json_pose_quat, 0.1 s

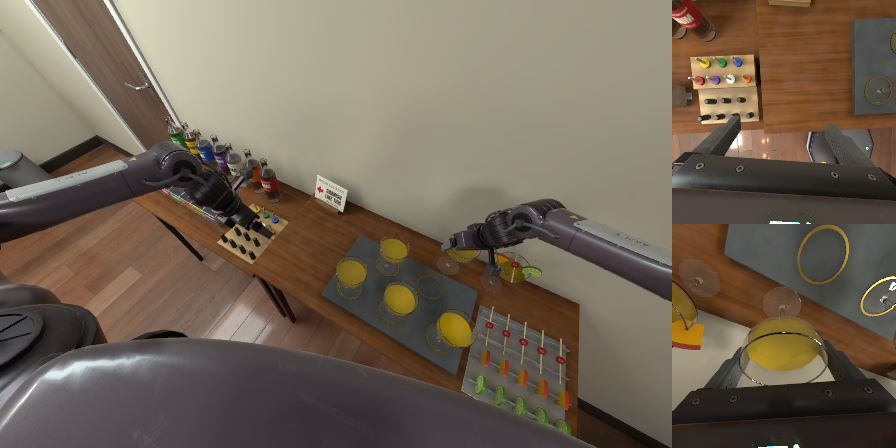R 589 -273 158, 32 8 -95, -25 97 0, 94. L 473 343 243, 27 -13 -96, -43 -90 0, 110. Base. Camera 128 17 819, 56 13 -81, 23 -97 0
{"right": {"position": [0.589, -0.273, 0.158], "rotation": [0.164, -0.125, 0.978, 0.018], "gripper": 0.094}, "left": {"position": [0.473, 0.343, 0.243], "rotation": [0.034, 0.965, -0.216, 0.146], "gripper": 0.110}, "base": [0.000, 0.000, 0.000]}

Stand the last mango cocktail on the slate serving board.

{"right": {"position": [0.555, -0.250, 0.160], "rotation": [0.163, -0.151, 0.975, 0.023], "gripper": 0.088}, "left": {"position": [0.473, 0.343, 0.242]}, "base": [0.000, 0.000, 0.001]}
